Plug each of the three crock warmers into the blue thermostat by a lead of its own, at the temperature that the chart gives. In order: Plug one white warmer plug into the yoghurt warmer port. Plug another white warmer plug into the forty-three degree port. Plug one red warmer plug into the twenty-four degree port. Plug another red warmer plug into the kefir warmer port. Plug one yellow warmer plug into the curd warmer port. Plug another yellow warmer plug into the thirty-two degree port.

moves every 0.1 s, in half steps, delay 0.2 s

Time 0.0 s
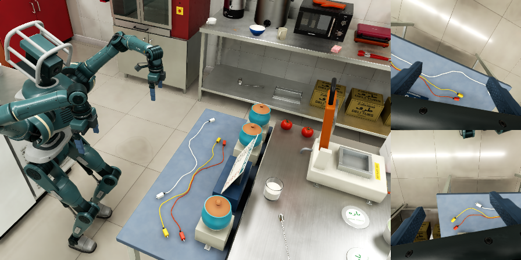C540 R409699462500600500518500598110e339660440 L463709567501600500519500598110e413667621

hold
B502502499
B509506497
B518512493
B527518489
B535523486
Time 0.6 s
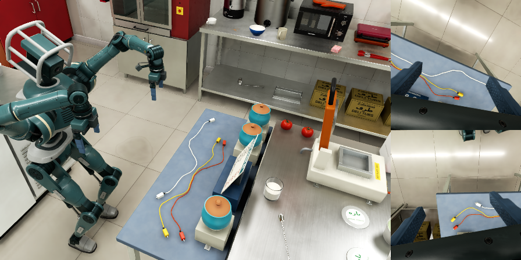C540 R410699463500600500519500598110e340660441 L465709567501600500519500598110e415667621

B542527484
B547530482
B552533481
B554535480
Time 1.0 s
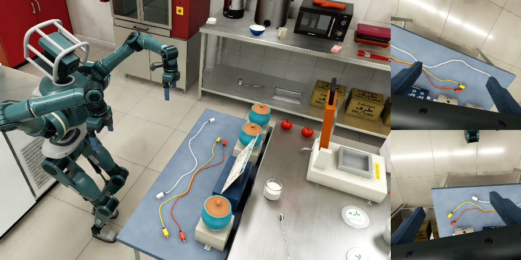C540 R424699466500600500523500597110e351660447 L483709568501600500523500597110e433667624

B555535479
B554534479
B552533480
B547531482
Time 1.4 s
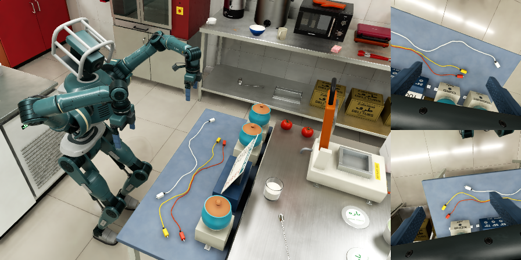C540 R445699471500600500529500596110e370660456 L510709569501600500529500596110e462667628

B542527484
B535523486
B527518489
B519513493
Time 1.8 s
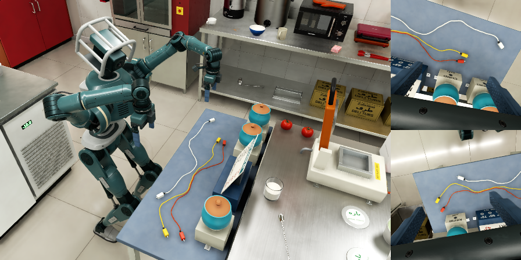C540 R462699474500600500534500594110e388660463 L533709568501600500534500594110e489667629

B510506496
hold
hold
hold
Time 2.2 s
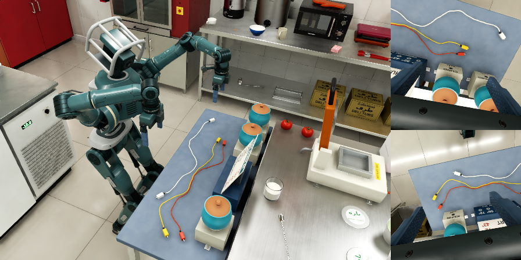C540 R469699474500600500536500593110e395660465 L541709567500600500536500593110e501667630

hold
hold
hold
hold
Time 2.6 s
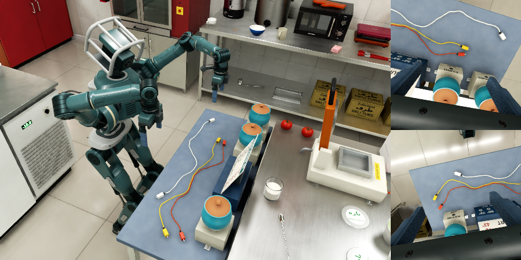C540 R468699474500600500536500593110e395660465 L540709567501600500536500593110e501667629

hold
R500500500500504498500
R496500497502508498500
R495502495507514497500
R493502493509520494500
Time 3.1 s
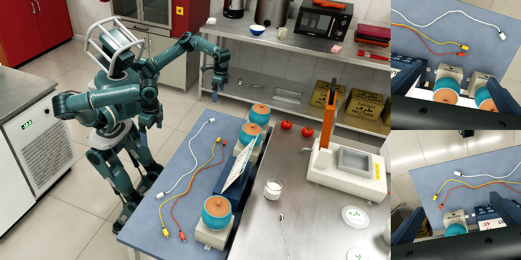C540 R468699474501600500538500593110e395660465 L540709567501600500536500593110e501667629

R491502492512524492500
R489504494514530492500e471512493
R489504492516536491500e467514494
R489506492520542491500e463520489
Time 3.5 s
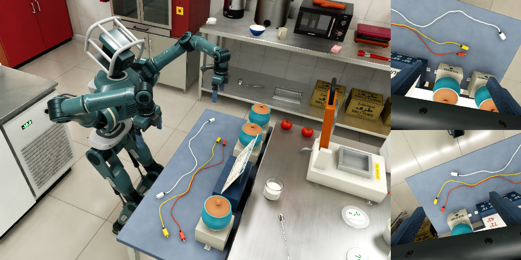C540 R466700472506600507551491585110e391663463 L540709567501600500536500593110e501667629

R489506494526546492500e462526485
R491508494530548491500e460532485
R492508497534550492500e458538484
R494508499538554495500e458544482
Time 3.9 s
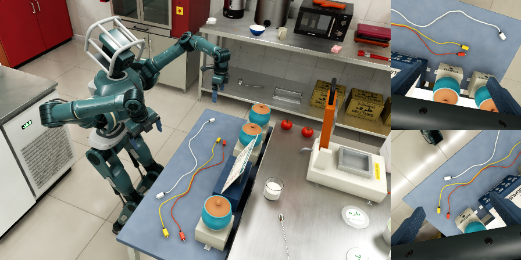C540 R464701471516597520574475562110e384667461 L540709567501600500536500593110e501667629

R495508503543556496500e461548481
R499510506549556499500
R501510508554554504500
R504512511559554509500
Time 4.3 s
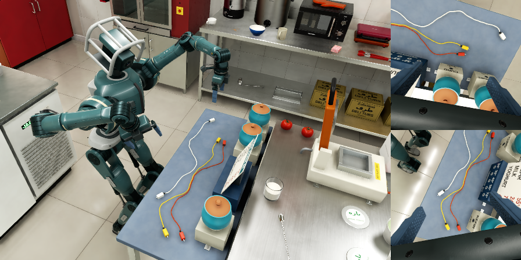C540 R463703471532587538589459518110e375676457 L540709567501600500536500593110e501667629

R505518515563550513500
R507526518563546521500e485576479
R508540522560538529500e498582477
R506556523551528533500e508580479
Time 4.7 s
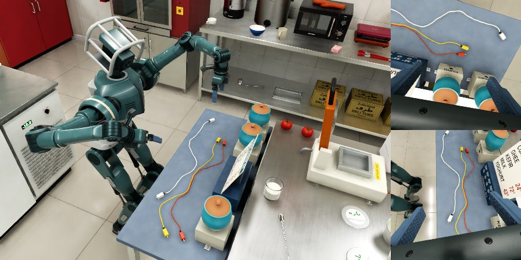C540 R464706474545568558589470466110e369690453 L540709567501600500536500593110e501667629

R503570527538518537500e516574480
R501580531525510541500e526562482
R498586534513502541500e533554484
R496592536505496541500e539550485 Le500500502
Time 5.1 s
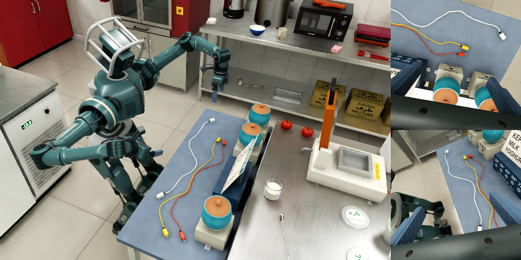C540 R465719479541557571583509446110e370707448 L540709567501600500536500593110e501667629

R495590538499494542500e548546484
R495582542493492539500e553536487
R492580545489490539500e553528489
R490574543483490538500e561518491
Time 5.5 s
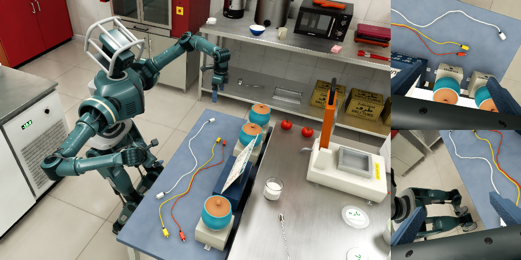C540 R464738487520565573578535448110e378718445 L540709567501600500536500593110e501667629

R489570539477490537500e562514493
R488564532474490534500e564506495
R485558528470490531500e563498497
R484552520466490529500e563492499
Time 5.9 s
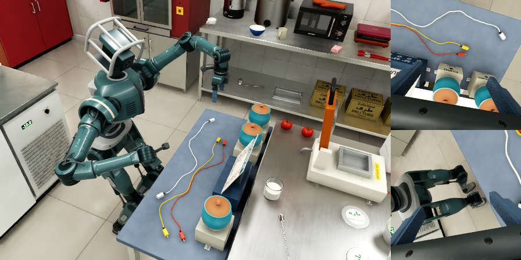C540 R462753496495577564570548447110e391722443 L540709567501600500536500593110e501668629

R484546509463490526500e561486501
R486540501462492522500e555478502
R487536494460494517500e554476506
R486530485459494515500e550474507
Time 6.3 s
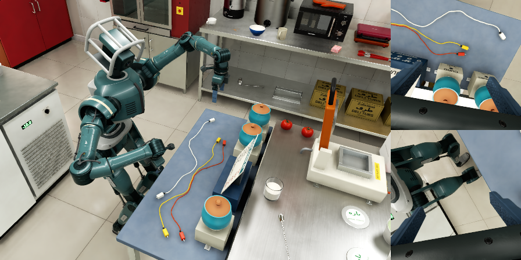C540 R459764499474587541564547439110e404721443 L540709567501600500536500593110e501667629

R487524479459496513500e546472506
R490518476460498509500e539470509
R493512472462498507500e533468508
R493508470464498506500e531464510
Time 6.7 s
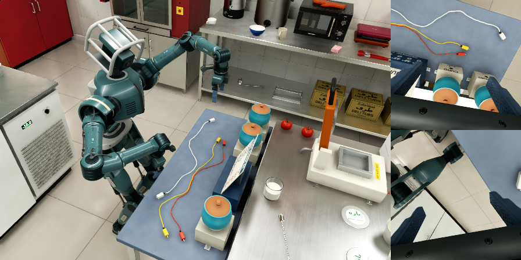C540 R456770496464592513562534429110e414715444 L540709567501600500536500593110e501667629

R495504471465498504500e530468512
R495500471469498503500e525474510
R497498473473500501500e517480507
R498498475476500500500e517476509
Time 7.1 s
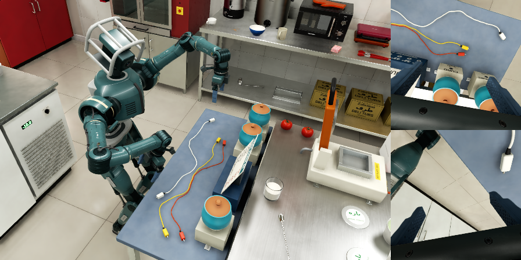C540 R455772490461591487562516423110e421708447 L540709567501600500536500593110e501668629

R500498480480500500500e513482506
R499496484486500500500e507484505
R498498487490500500500
R499498494
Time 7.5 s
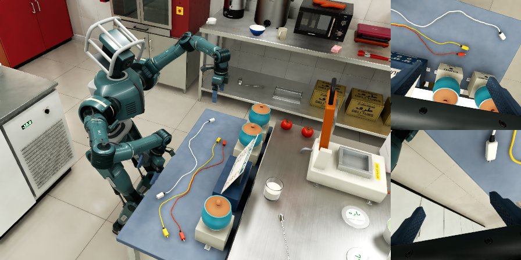C540 R455771485460588473561503421110e425704448 L540709567501600500536500593110e501668629

hold
R500500500500500500500
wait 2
R509504496500500500460 L499508506500496498460
R518510491500500500460 L500518512501492496460
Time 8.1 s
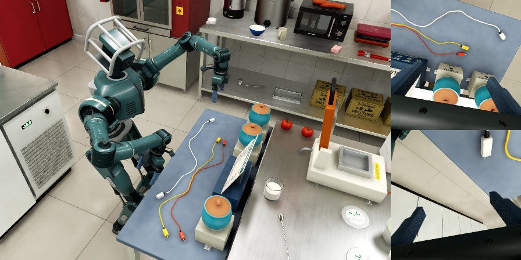C540 R454771483461587470561500421110e425703449 L540709567501600500536500593110e501667629

R533516486498500500460 L500532524501488492460
R546524480498500500460 L502544537500482490460
R557534476500498500460 L501558549500476486460
R562542472500498500460 L500570557501472484460e491504563
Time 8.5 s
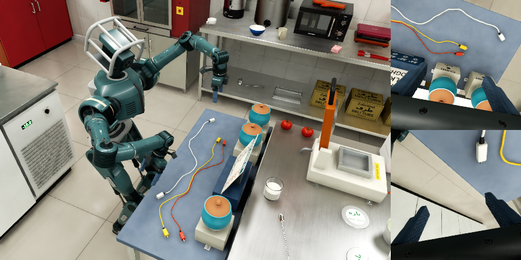C540 R458773481461587469561500421091e428703449 L540713569504600501531498595090e501668633

R557544476500500500465 L499576561501472484466e491510561
R546540480 L499576565501472484500e499528563
R531530487 L500578567503472484500e503538562
R516520493 L501578565503472484500e508548560
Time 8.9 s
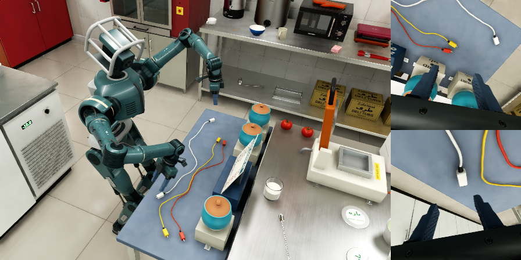C540 R471781476460586469562500421055e435707453 L540727581515599503512495599054e499669647

R507512497 L501578565500474486500e508558558
L501578565500474486500e506562556
L501580563503474484500e505564550
L501580561503474484500e500558545
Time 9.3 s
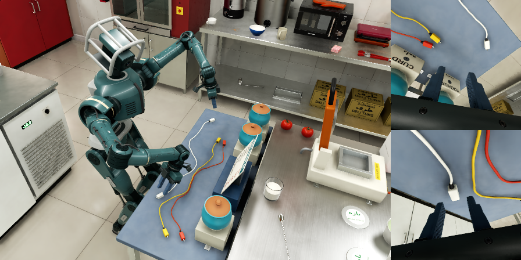C540 R475786474460586469562500421038e438710454 L540744595525596508491494599038e500679660

L501580561501474484500e497562540
L500582559501472484500e497568538
L500584557501472484500e496566532
L501582553503472484500e498552520
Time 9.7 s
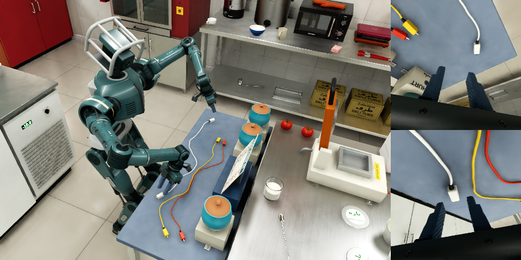C540 R475786474460586469562500421038e438710454 L540762609534593515471495596038e500693670

L500572543502476486500e500546512
L500560535502480488500e501542508
L500544524499484492500
L500528514499490494500
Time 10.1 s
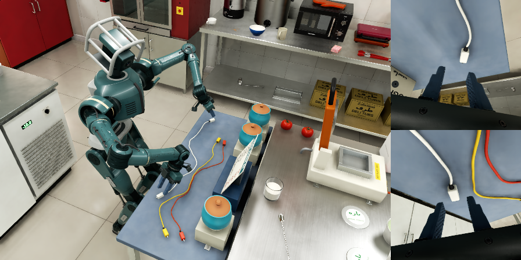C540 R475786474460586469562500421038e438710454 L540779620540588524452498588038e500705675

R500500500500498500500 L499514506
hold
hold
R498506500 L502504500
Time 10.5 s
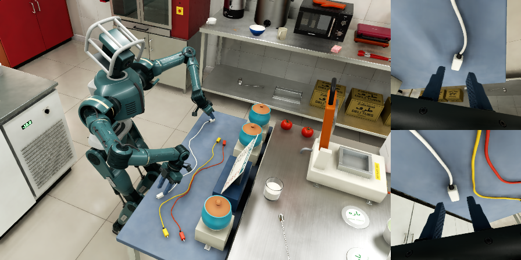C540 R475786474461586469562500422038e438710454 L540786623543586527445501584038e500709676

R496512499500502500500 L504512503502498500500
R494522499 L506524503
R494528499498502500500 L508530503
R494528497 L507530505
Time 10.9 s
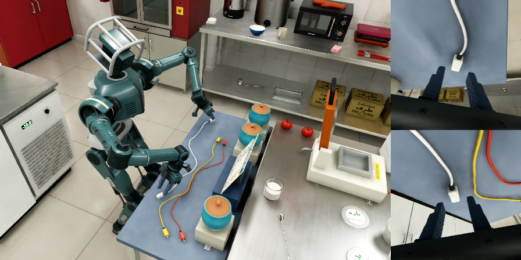C540 R475787474461586469562500422038e438710454 L540787624542586528445500583038e500710675

R494524497 L505526505
R496516497 L502518502
R498510500 L502510500
R500504500
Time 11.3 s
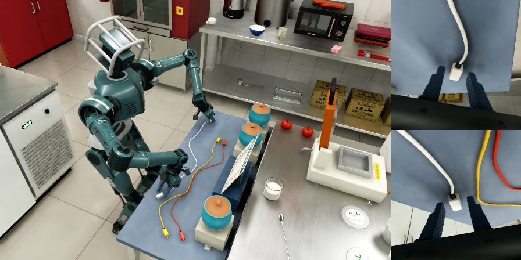C540 R474793474460586468561499421038e439713454 L542793625542586529444500583038e501712674

hold
R500500500500500500462 L500500500500500502462
hold
L500498498
